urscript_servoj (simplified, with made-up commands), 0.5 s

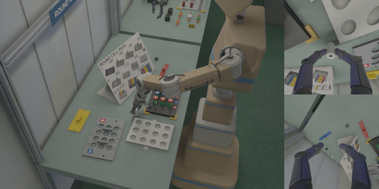R joints 125 29 -129 69 -69 26 -5, 533 -357 333, 24 -1 -97, -68 72 -17, 44, tips 0 -30 146, 0 30 147. L joints 77 33 -105 72 -51 -8 16, 492 284 41, 23 -10 -97, 38 93 0, 17, tips 0 15 145, 0 -18 146. Torso joints 597. Base. Camera 147 1421 1369, 18 -68 -71, -96 -26 0
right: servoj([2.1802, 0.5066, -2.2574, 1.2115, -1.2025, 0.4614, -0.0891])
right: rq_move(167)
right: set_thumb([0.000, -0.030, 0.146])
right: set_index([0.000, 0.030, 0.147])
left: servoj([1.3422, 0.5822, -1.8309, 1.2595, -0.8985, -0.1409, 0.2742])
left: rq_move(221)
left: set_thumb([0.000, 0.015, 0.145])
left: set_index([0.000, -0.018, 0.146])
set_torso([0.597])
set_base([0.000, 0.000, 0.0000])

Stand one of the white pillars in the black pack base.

right: set_thumb([0.000, -0.031, 0.146])
left: servoj([1.4378, 0.4286, -1.7847, 1.3295, -1.0402, -0.1371, 0.2877])
left: rq_move(251)
left: set_thumb([0.000, 0.001, 0.139])
left: set_index([0.000, 0.003, 0.137])
